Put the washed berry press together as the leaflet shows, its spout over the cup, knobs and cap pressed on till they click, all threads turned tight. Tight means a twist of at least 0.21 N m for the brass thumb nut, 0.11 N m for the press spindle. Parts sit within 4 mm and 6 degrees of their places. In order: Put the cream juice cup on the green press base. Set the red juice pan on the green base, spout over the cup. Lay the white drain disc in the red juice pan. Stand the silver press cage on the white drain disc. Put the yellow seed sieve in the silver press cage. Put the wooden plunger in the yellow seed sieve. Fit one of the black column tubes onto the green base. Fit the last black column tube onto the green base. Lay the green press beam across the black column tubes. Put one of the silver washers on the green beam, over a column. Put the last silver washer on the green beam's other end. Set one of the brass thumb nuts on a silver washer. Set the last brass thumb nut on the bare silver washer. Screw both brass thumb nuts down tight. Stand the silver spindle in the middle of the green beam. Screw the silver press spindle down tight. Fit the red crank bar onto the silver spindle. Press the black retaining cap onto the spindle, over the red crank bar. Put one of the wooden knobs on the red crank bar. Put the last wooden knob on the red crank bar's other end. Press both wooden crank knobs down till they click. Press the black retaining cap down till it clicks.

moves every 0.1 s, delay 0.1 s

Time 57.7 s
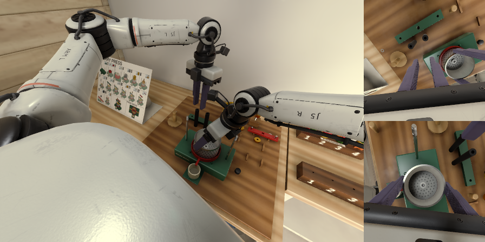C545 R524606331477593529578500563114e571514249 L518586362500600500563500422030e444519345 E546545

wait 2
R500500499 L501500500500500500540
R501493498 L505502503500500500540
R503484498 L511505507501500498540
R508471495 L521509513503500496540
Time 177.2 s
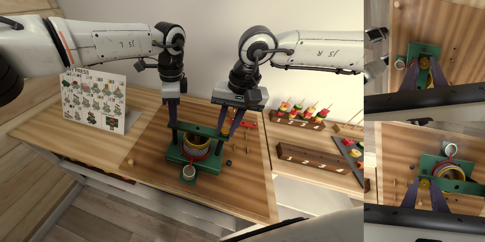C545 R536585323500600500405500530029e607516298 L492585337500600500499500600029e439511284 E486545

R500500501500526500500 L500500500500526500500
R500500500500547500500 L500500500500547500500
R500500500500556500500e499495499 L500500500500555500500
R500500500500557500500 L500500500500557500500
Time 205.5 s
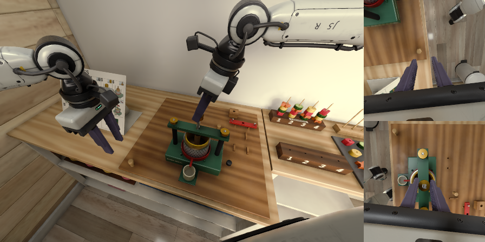C545 R513574331477597512546500589029e599507299 L446587312500600500472500404039e387521264 E486545

R500505501
R500505500
R500504500
R501504500
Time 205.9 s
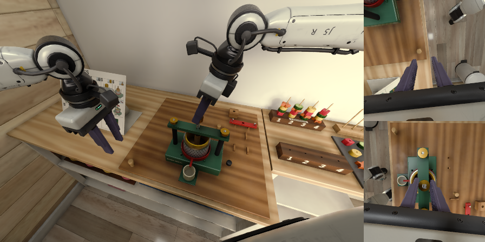C545 R513576331477597512546500589029e600508300 L446587312500600500472500404039e387521264 E486545

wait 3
R500500500
R500501500500500500513
hold
hold
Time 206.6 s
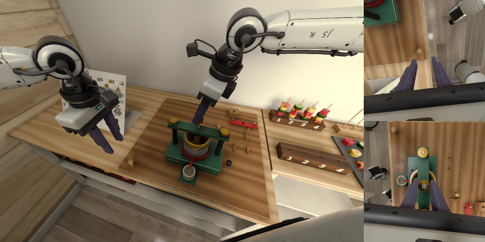C545 R513577331477597512546500589030e600508300 L446587312500600500472500404039e387521264 E486545

hold
R501500499498500496500
R502500499495500490500
R502500499493500486500
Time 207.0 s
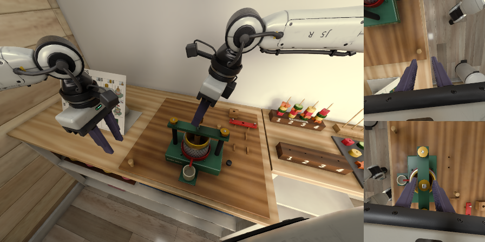C545 R513577331481598510546500589042e595507302 L445587312500600500472500404039e387521264 E486545

R502501498493500485500
R502502498494500489500
R501501499497500495500
R501500500
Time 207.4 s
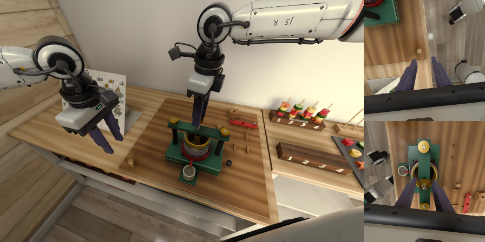C545 R514577330499600500546501589042e585504306 L446587312500600500472500404039e387521264 E486545

hold
R500500500501500500474
hold
hold
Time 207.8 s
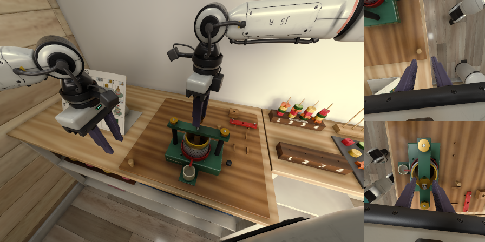C545 R514577330500600500545500589042e585504306 L446587312500600500472500404039e387521264 E486545

hold
hold
hold
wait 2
R500500500500521500500
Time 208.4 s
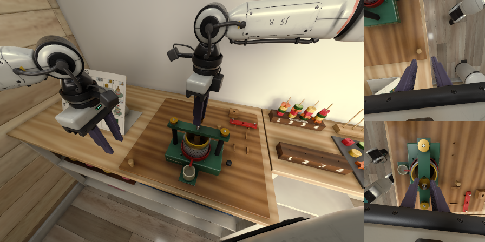C545 R514577330500600500545500589029e585504305 L446587312500600500472500404039e387521264 E486545

R500500500500543500500e498490496
R500500500500549500500
R500500500500550501500
R500500500500550501500
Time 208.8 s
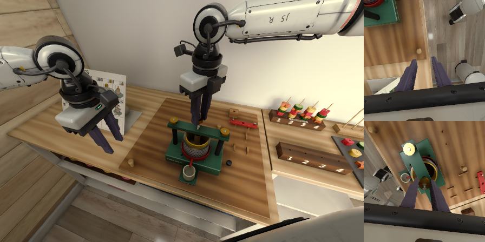C545 R514577330500600500583500555029e584501305 L446587312500600500472500404039e387521264 E486545

R500500500500550501500e496489495
R500500500500550501500
R500500500500550501500
R500500500500549501500
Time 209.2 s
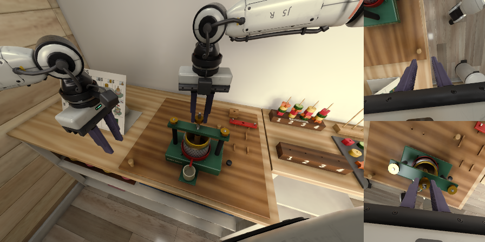C545 R514577330500600500596500472029e582495302 L446586312500600500472500404039e387521264 E486545

R501500500500549501500e495488494
R501500500500550500500
R501500500500550500500
R501500500500550500500
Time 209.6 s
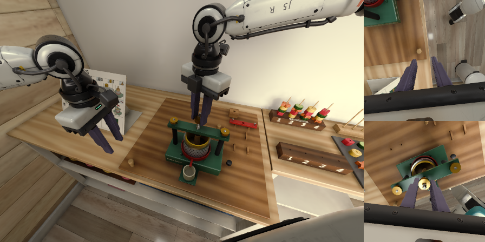C545 R514577330500600500550500413029e580490300 L446586312500600500472500404039e387521264 E486545

R501500499500546500510
R501500499500528500509
R501500499500510500500
hold
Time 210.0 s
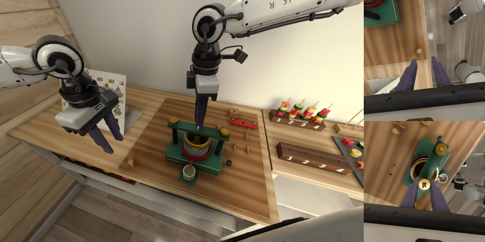C545 R514577330500600500498500400029e578488298 L446587312500600500472500404039e387521264 E486545

hold
hold
hold
hold
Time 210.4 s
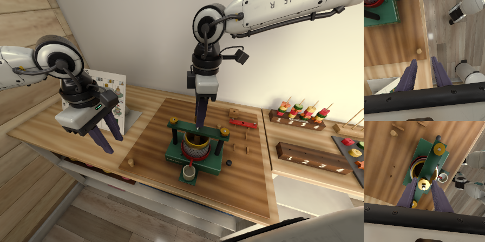C545 R514577330500600500497500400038e578488298 L446586312500600500472500404039e387521264 E486545

R500500500500475500500
R500500500500451500500e506510506
R500500500500444500500
R500500500500444500500
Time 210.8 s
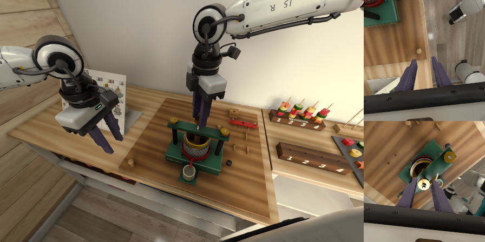C545 R514577330500600500544500410038e580490299 L446587312500600500472500404039e387521264 E486545

R501500500500444499500
R500500501500444500500
R499500501500443500500e505511505
R500500500500443500500
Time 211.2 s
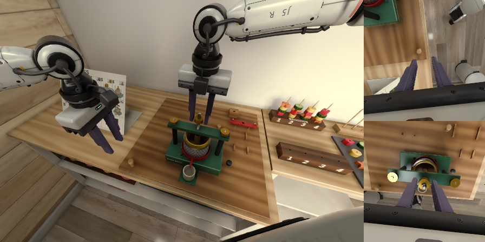C545 R514578330500600500599500486038e583497303 L446587312500600500472500404039e387521264 E486545

R500500500500444500500
R500500500500444500500e503509504
R500500500500443500500
R500500500500443500500
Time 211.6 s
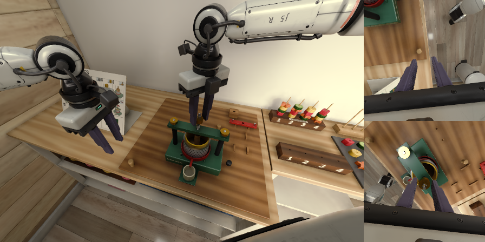C545 R514578330500600500574500567038e584502305 L446587312500600500472500404039e387521264 E486545

R500501500500444500500
R500500500500444500500e501507502
R500500499500444499500
R499500500500443500500
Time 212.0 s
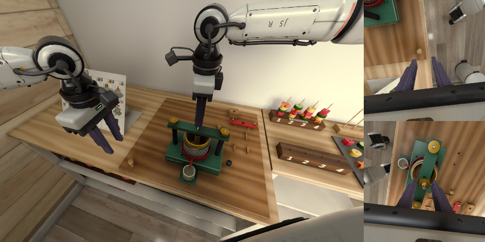C545 R514577330500600500497500600038e585506306 L446587312500600500472500404039e387521264 E486545

R500500500500443500500
R501500500500447500478e501505502
R500500500500466500500
R500500500500486500500
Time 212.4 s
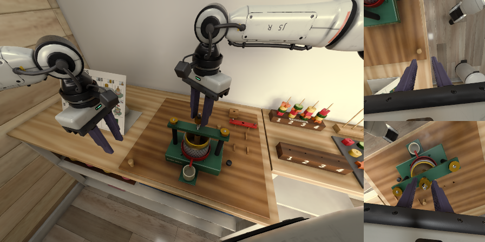C545 R514578330499600500431500572038e586509307 L446587312500600500472500404039e387521264 E486545

R500500500500497499500
R500500500500501500500
R500500500500503500500
R500500500500507500500
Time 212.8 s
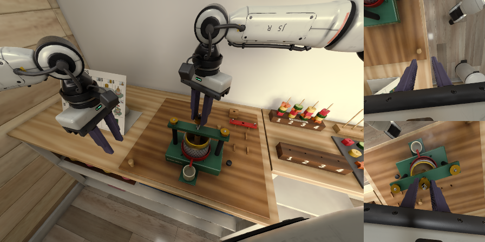C545 R514578330500600500430500571029e586509307 L446587312500600500472500404039e387521264 E486545

R500500500500526500500
R500500500500546500500
R500501500500554500500e499491497
R500501500500556500500
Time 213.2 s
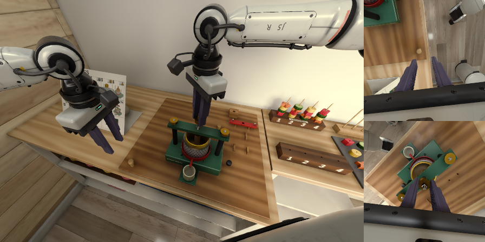C545 R514578330500600500482500598029e585507307 L446587312500600500472500404039e387521264 E486545

R500501500500557501500
R501501500500557501500e499491496
R501501499500556500500
R500501499500556500500
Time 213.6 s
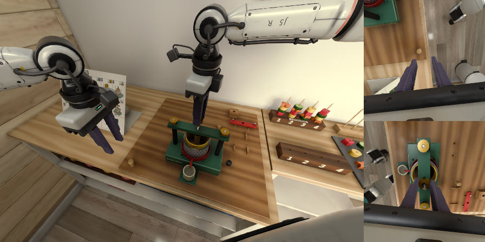C545 R514578330500600500555500583029e585504306 L446587312500600500472500404039e387521264 E486545

R500501499500557500500e498490496
R500501499500557500500
R500501499500556501500
R500501499500556501500e497488494
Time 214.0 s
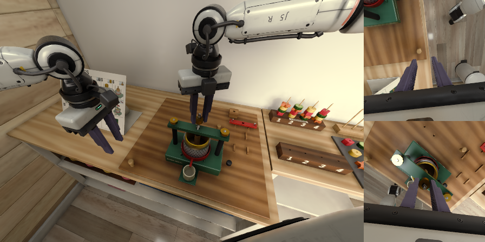C545 R514578330500600500600500501029e583499304 L446587312500600500472500404039e387521264 E486545

R500501499500557500500
R500501499500557500500
R500501499500556501500
R500501499500556500500e494486493
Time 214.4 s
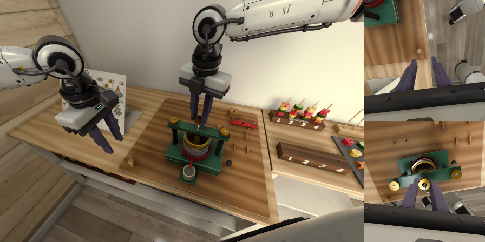C545 R514578330500600500565500424029e581493301 L446587312500600500472500404039e387521264 E486545

R500501499500557500500
R500501499500553500510
R500501499500532500509
R500501499500511500500
